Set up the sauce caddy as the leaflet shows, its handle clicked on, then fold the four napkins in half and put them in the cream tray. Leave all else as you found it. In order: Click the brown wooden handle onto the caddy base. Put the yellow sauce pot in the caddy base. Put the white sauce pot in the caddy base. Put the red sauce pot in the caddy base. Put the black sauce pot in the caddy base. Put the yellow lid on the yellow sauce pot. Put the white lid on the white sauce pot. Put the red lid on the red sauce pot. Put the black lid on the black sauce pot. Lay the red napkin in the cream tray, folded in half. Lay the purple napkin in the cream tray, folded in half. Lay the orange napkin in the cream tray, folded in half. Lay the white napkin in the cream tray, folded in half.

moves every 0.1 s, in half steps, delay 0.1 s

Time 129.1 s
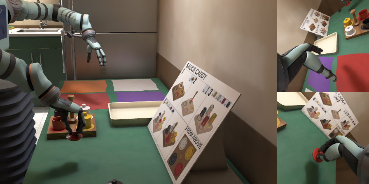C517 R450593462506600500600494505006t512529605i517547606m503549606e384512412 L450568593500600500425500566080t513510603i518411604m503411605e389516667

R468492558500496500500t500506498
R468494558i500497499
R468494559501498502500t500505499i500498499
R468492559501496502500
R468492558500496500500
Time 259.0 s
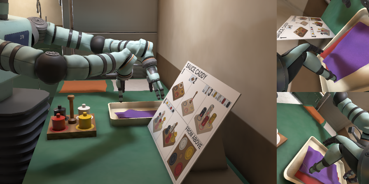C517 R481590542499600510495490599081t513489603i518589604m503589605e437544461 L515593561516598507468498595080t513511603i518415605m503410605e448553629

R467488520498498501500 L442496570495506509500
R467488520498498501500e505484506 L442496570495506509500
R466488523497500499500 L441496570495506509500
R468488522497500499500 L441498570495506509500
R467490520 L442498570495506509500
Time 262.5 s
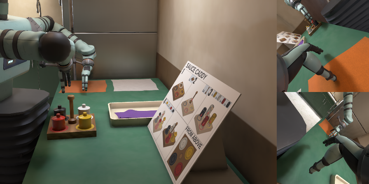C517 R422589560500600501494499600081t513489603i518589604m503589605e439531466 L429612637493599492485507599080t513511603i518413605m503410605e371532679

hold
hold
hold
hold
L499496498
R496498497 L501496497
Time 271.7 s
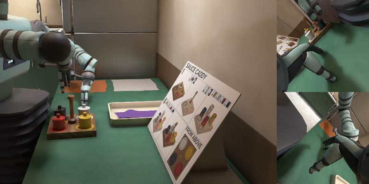C517 R422589559500600501494499600081t513489603i518589604m503589605e439531466 L438614580493599492485507599080t513511603i518413605m503410605e404561669

L492474530
L491480546
L489488561
L483494572
L481496580
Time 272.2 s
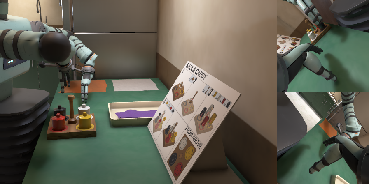C517 R422589560500600501494499600081t513489603i518589604m503589605e439531466 L436610593494599492485507599080t513511603i518413605m503410605e395544676

L482498584
Re500502500 L484498583e461436507
L482498584e461444503
L482498584e459460502
L481498580
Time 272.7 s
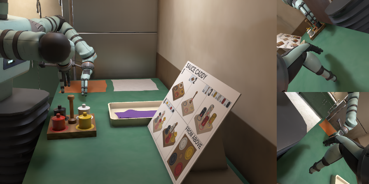C517 R422589559500600501494499600081t513489603i518589604m503589605e439531466 L432610618494599492485507599080t513511603i518413605m503410605e383527678

L482498575
L485500562
L488506550
L492510535
L493510523
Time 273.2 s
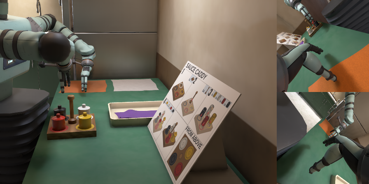C517 R422589560500600501494499600081t513489603i518589604m503589605e439531466 L429611634494599492485507599080t513511603i518413605m503410605e373530679

L494510516e489520501
L496508511e489522501
hold
hold
hold
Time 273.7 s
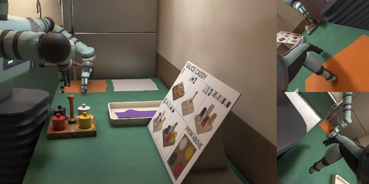C517 R422589560500600501494499600081t513489603i518589604m503589605e439531466 L429614637493599492485507599080t513511603i518413605m503410605e371533679

L497502499
L497506499
L499506498
hold
L497500499
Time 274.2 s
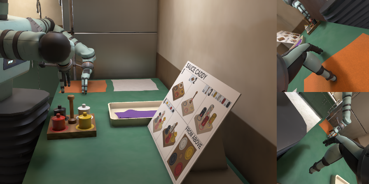C517 R422589560500600501494499600081t513489603i518589604m503589605e439531466 L429615637493599492485507599080t514511603i518413605m503410605e372534679

L497502499
Lt499499500
hold
hold
L498500496
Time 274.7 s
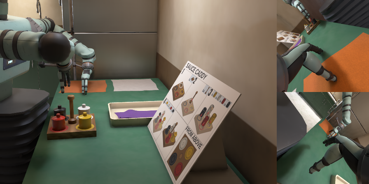C517 R422589559500600501494499600081t513489603i518589604m503589605e439531466 L429615637493600493485506599080t513511603i518413605m503410605e372534679

L498500492t499498500
L498500487
L499498485t498496501
L501498479t498495501
L501498475t499494502
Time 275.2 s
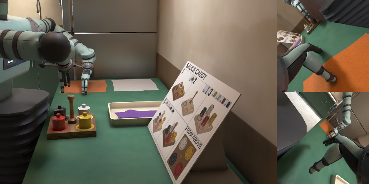C517 R422589560500600501494499600081t513489603i518589604m503589605e439531466 L429616634493600493485506599080t513513602i518413605m503410605e373535679

L501498475t499492502
L501498475t499491502
L500498482t500489502
Lt500491502
Lt500493501
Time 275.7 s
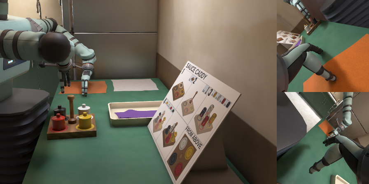C517 R422589560500600501494499600081t513489603i518589604m503589605e439531466 L430615630493600493485506599080t512509603i518413605m503410605e375534679

Lt500495501
hold
Lt500497500
hold
hold
hold
hold
hold
hold
Lt501496501
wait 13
L497500495
L499500489t502496500
L501500484
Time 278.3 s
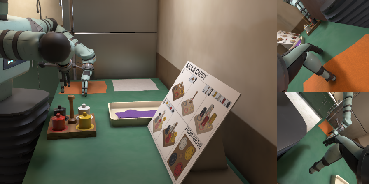C517 R422589560500600501494499600081t513489603i518589604m503589605e439531466 L430615629493600493485506599080t513510602i518413605m503410605e376535679

L500500478t501496501
L501500473t500495501
L501500471
L503498465
L504498463
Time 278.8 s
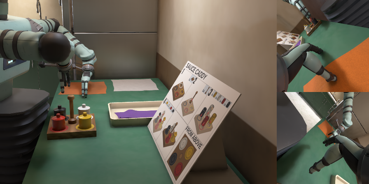C517 R422589560500600501494499600081t513489603i518589604m503589605e439531466 L431615622493600493485506599080t514510602i518413605m503410605e380535679

L504500463t499495501
L502500463
L504500463t498495501
L504500463
L503500461t498495501
